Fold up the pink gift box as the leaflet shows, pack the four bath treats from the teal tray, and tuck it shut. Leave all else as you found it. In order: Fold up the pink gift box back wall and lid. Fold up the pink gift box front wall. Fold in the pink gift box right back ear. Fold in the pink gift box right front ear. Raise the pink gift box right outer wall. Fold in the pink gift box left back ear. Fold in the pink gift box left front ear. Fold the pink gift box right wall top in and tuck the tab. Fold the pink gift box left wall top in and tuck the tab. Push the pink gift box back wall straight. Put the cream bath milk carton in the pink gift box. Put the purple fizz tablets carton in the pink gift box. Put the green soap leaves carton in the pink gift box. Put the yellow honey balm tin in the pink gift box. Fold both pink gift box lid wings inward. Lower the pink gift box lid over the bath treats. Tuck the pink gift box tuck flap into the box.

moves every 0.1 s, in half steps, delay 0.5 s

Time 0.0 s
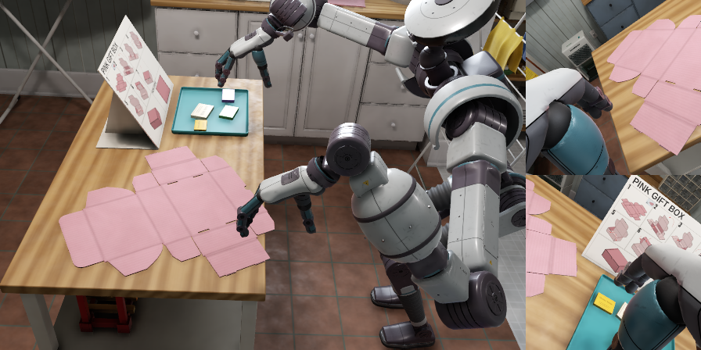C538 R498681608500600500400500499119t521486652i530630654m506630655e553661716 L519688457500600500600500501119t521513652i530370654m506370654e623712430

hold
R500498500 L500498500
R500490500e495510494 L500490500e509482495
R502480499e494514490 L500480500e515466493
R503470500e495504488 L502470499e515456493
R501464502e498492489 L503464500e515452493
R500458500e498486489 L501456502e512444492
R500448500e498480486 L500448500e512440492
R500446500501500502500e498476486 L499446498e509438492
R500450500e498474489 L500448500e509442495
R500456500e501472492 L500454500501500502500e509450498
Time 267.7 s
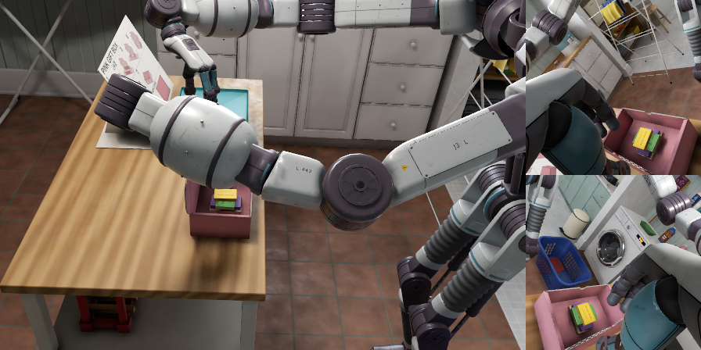C538 R469666550503598481567484427044t522525653i530590655m505590654e547629617 L468666487503598520435518426044t521474653i530410655m506410654e547637423

R500570500 L500570500
R498544501501504502500 L498544501498496501500
R504526499498516501500e517514522 L503526503501488502500
R509514498496526501500 L507514502503482503500
R510504499494534502500 L507504502503476503500
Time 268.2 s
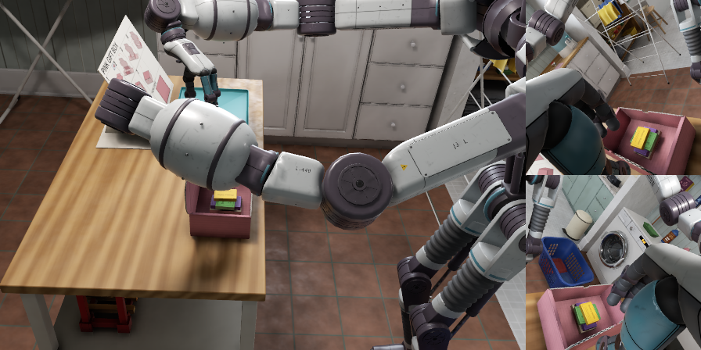C538 R469673550505598481570483430044t522526653i530590655m505590654e547633614 L469674487505598520432518429044t521474653i530410655m506410654e547640426

R511502498494536505500 L508504503504470505500e534528447
R513502497495536510500 L510502502505466509500
R513500497493536514500 L514500501508466512500
R516498497492538515500 L517498501509466513500
R516498497492536515500 L518500503507464515500
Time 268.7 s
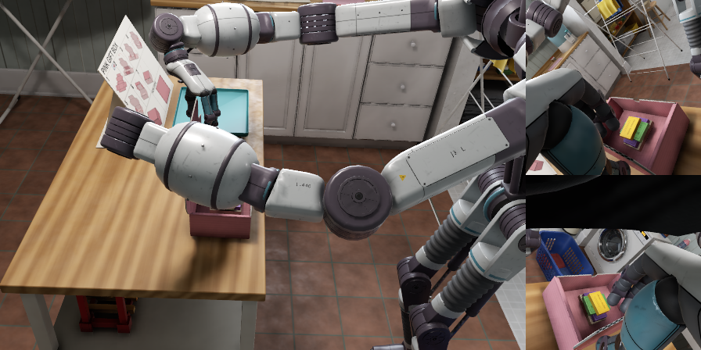C538 R470682550502598480561483422044t522526653i530590655m505590654e552639621 L469683488502598521438517423044t521474653i530410655m506410654e551646422

R516498494492536515500e557514562 L515498505507464515500t502498500
R515498493492536515500t502501500 L514500507509464513500m499500500
R515500493492536515500 L514500507510464515500
R513500491491536514500t503502501 L515500508510464515500
R513498491488536513500 L514498509512464514500t504497501
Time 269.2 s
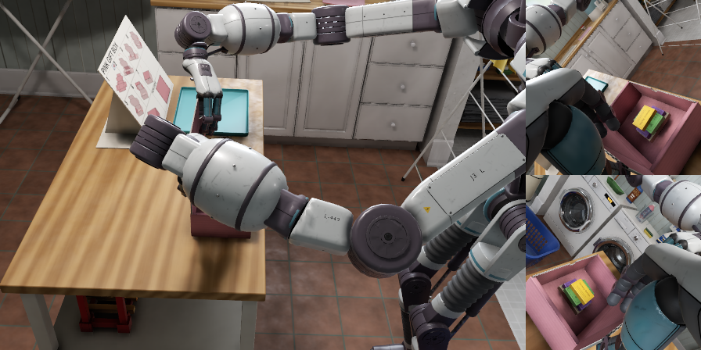C538 R472683549485596478533484407045t520525653i530590655m506591654e566646638 L471683489486596523463516409046t520476653i530410655m506410654e564655406

R512496490488536513500t503503501 L512498511512464514500
R512498490488536513500t504503500m500500501 L512498511512464514500t505497501m499500501
R511498491489528512500 L509498508510474512500e541516475
L507500505508488506500
Rm500501500 L501500502t504498499
